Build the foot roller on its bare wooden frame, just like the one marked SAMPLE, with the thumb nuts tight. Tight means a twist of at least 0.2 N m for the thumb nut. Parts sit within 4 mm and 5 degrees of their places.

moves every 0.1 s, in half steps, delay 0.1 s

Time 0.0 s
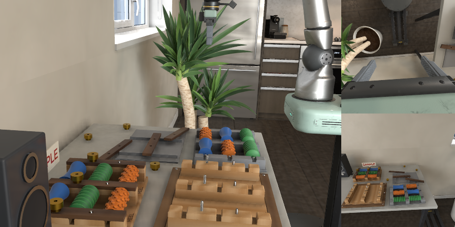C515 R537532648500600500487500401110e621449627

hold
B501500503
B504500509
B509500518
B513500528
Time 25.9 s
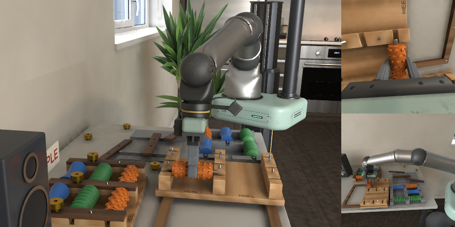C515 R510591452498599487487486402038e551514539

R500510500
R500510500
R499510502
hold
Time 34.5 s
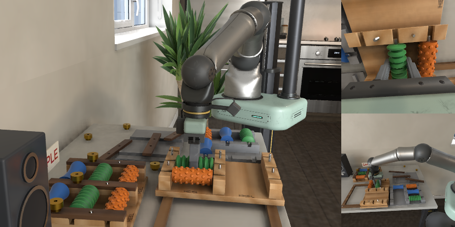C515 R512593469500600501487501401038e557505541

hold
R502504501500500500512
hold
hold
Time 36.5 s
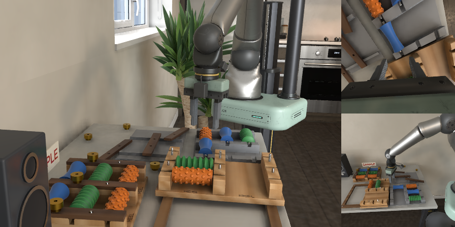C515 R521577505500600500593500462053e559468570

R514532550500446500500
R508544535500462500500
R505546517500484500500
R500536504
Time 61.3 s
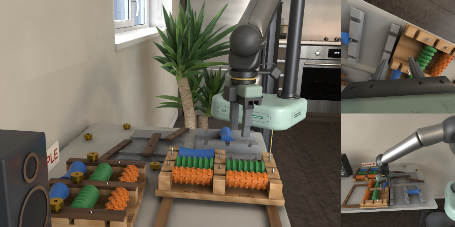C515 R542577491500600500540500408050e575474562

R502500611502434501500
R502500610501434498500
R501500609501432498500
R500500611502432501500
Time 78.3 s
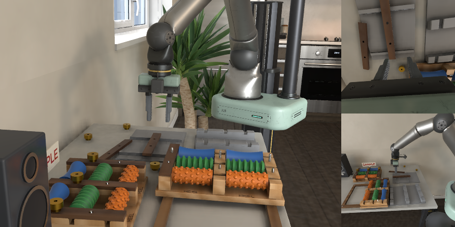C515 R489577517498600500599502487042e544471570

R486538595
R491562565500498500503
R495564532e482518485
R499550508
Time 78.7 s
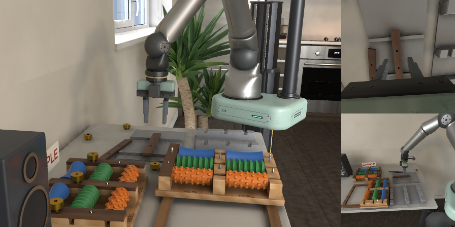C515 R486586536498600499599502488045e541466578

R501528498
hold
hold
hold
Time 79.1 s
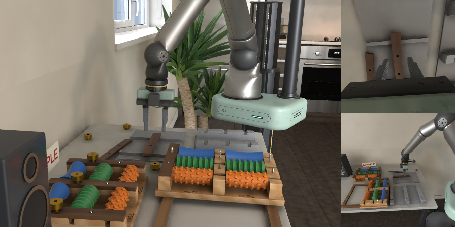C515 R486591536498600500599502488045e539469575

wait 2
R499518502501502498500
R498534506501502496500
R496538505
R497532501
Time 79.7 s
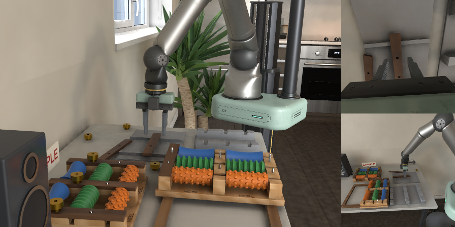C515 R486595537500600500599500487045e537471573

R500518500
hold
hold
R500500500500500500460
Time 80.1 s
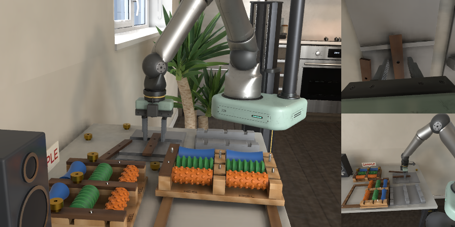C515 R485600537500600500599500487045e535474572

R500500500500500500460
R500500500500500500469
hold
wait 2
R500474500
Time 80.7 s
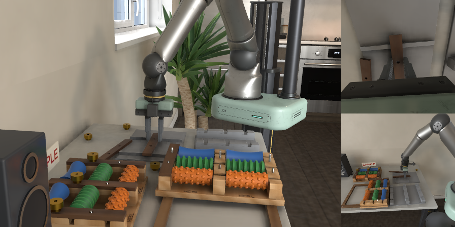C515 R485600537500600500599500487025e535474572

R501442498
R506414496
R513404488
R542424460
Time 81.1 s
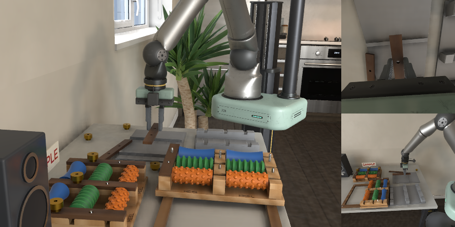C515 R486588536500600500599500487025e539468576

R574458433
R589484420
R590496416501500498500
R591500414e543514465
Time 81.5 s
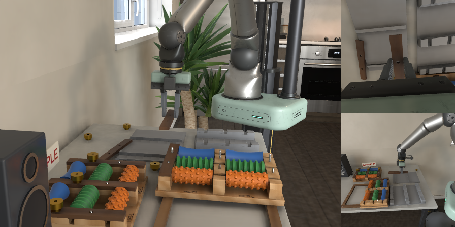C515 R500577524499600500599501487025e549464577

R593500415e545516463
R592500417
R590502416
R592500417
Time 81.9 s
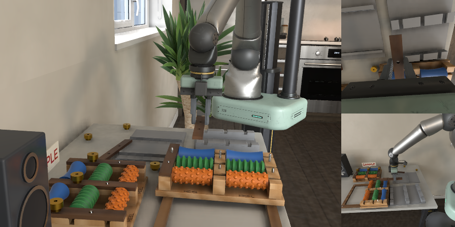C515 R521577505500600501599500487025e559468569

R592500417500502500500
R590500416
R590500418
R586500423
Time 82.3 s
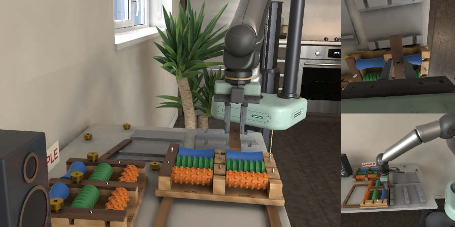C515 R541577486500600501599500486025e567475561

R577506430e533546461
R551520453e524540468
R525530477e510528478
R507522492499500497500e502514490
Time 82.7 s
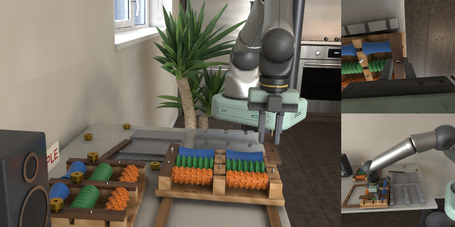C515 R558579472500600502599500486025e574484552

hold
hold
hold
hold
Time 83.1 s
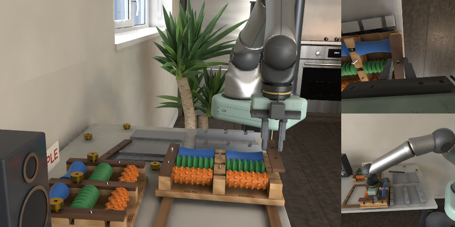C515 R559581471501600501599499486025e575486551

R496502500
R494508500502500501500
R496510499
R498510499
R500510500
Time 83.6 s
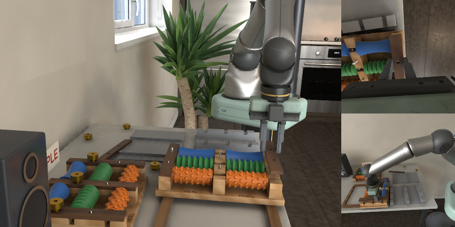C515 R558583470501600502599500486025e574487550

R500512500
R500512500
R500510500
R500510500
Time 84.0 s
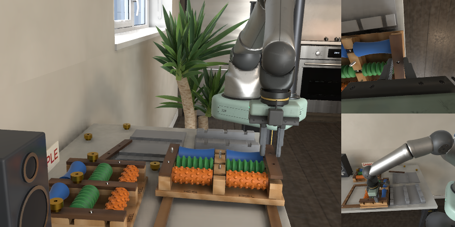C515 R558585470501600502599500486025e574488550

R500510500
R500510500
R500510500
hold
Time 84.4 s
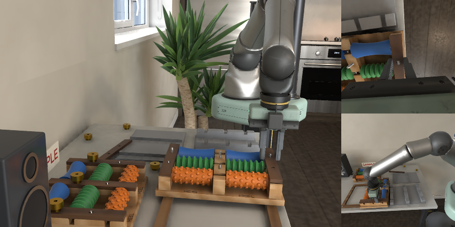C515 R558588471501600502599500486025e574489549

hold
hold
R500502500500500500511
hold
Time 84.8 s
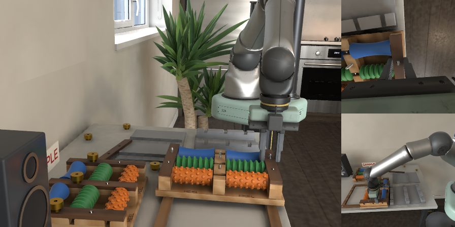C515 R558588470501600501599500486025e574489549

hold
hold
R500494500
R498472499
R492450504
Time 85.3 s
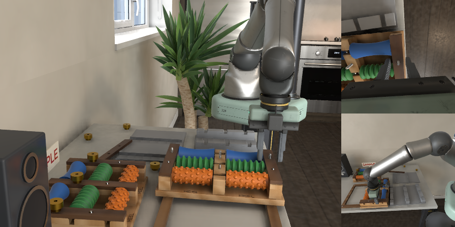C515 R558587471501600502599500486036e574489549

R462446522500502500500
R429458542501504498503
R408476554500506496500
R398494558500506496500
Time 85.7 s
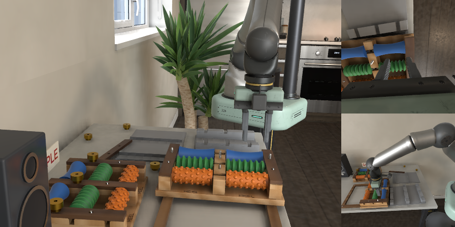C515 R544577478502600501599498484039e567480556

R395500559500506496500
R394500561499506497500e456482522
R394500561501508498500
R395500559501508496503
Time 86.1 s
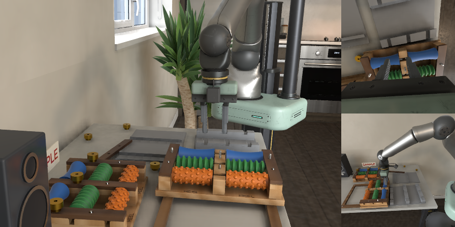C515 R523577490505600500598496479039e559476560

R391500560500506496500
R392500561499506497500
R394500561499506497500
R394500561500508496500
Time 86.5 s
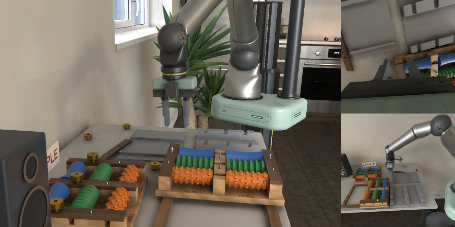C515 R499577504507600500596493474042e547475565

R394500561501508496500
R394502561501506496503e445518512
R395504559499506497500e443522511
R398512556499506497500e438528511
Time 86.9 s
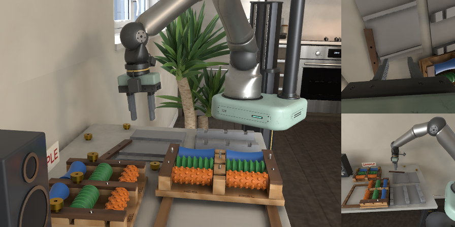C515 R475577517511599499595490469045e533477568

R425544543501506498500
R454572526
R481570512500500500500
R494552504
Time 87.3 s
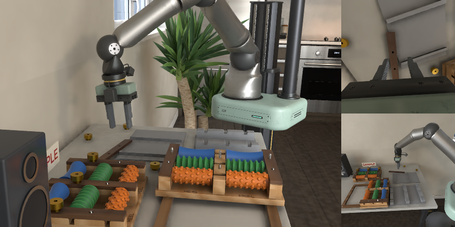C515 R461588526512599499593488466045e521485569

R500528500
R501510498
hold
hold
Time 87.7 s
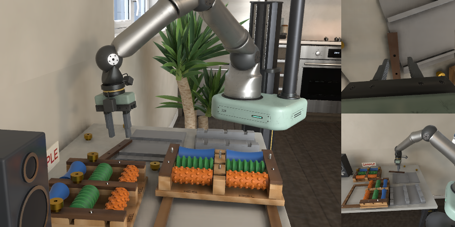C515 R460593526512599499593488466045e519489568

R499506502502502505500
R497512503504502512500
R497516503503500514500
R496516505505500515500
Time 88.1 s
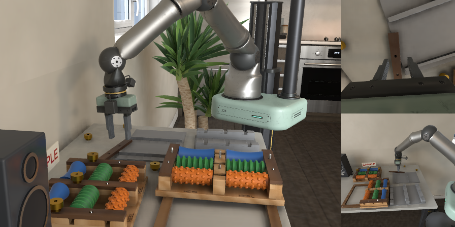C515 R460595526506600501594494465045e521488567

R496520505505502515500
R497522503503502514500
R499526502503500510500
R500528500
